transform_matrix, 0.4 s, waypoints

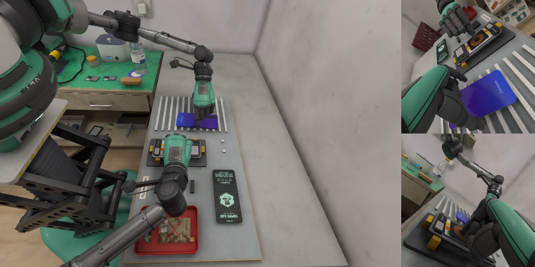R 410 25 58, -1 64 -77, 1 77 64, 0, tips 21 44 80, 17 47 124, 6 44 74, -10 40 66, -22 39 60. L 490 176 45, 0 -2 -100, -1 100 -2, 60, tips 15 4 125, 15 -98 126, 6 -44 74, -9 -40 66, -21 -39 60. Base. Camera 457 -335 538, 6 65 -75, 100 -2 6
right matrix: -1.000 0.009 -0.006 0.410 0.003 0.769 0.640 0.025 0.010 0.640 -0.769 0.058; gripper: 0.000; thumb: 0.021 0.044 0.080; index: 0.017 0.047 0.124; middle: 0.006 0.044 0.074; ring: -0.010 0.040 0.066; little: -0.022 0.039 0.060
left matrix: -1.000 -0.015 0.004 0.490 -0.015 1.000 -0.015 0.176 -0.003 -0.015 -1.000 0.045; gripper: 0.060; thumb: 0.015 0.004 0.125; index: 0.015 -0.098 0.126; middle: 0.006 -0.044 0.074; ring: -0.009 -0.040 0.066; little: -0.021 -0.039 0.060
base: 0.000 0.000 0.000

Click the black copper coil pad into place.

right matrix: -1.000 0.002 -0.011 0.411 -0.005 0.769 0.639 0.025 0.010 0.639 -0.769 0.044; thumb: 0.022 0.044 0.081; index: 0.018 0.047 0.125; middle: 0.006 0.043 0.074
left matrix: -1.000 -0.015 0.003 0.490 -0.015 1.000 -0.016 0.174 -0.003 -0.016 -1.000 0.031; ring: -0.009 -0.040 0.065
